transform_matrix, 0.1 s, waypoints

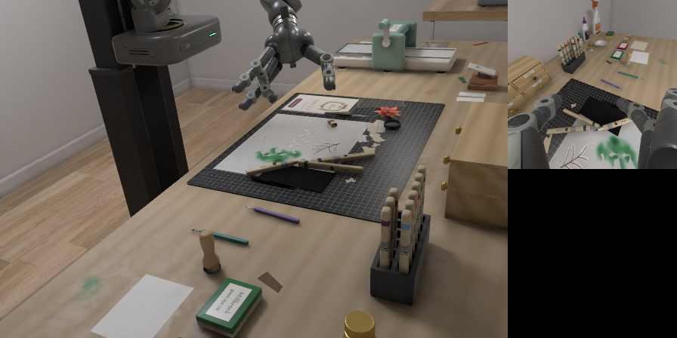R 565 -190 187, 46 -74 -50, -88 -46 -12, 99, tips 0 -67 176, 30 123 159, 0 55 178, -30 123 159. Camera 985 -1066 522, -47 75 -47, 87 48 -11
matrix: 0.142 -0.878 0.457 0.565 -0.495 -0.463 -0.735 -0.190 0.857 -0.122 -0.500 0.187; gripper: 0.099; thumb: 0.000 -0.067 0.176; index: 0.030 0.123 0.159; middle: 0.000 0.055 0.178; ring: -0.030 0.123 0.159

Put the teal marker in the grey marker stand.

matrix: 0.384 -0.733 0.562 0.585 -0.432 -0.680 -0.592 -0.178 0.816 -0.015 -0.577 0.170; gripper: 0.067; thumb: 0.000 -0.053 0.176; index: 0.030 0.124 0.158; middle: 0.000 0.034 0.160; ring: -0.030 0.124 0.158
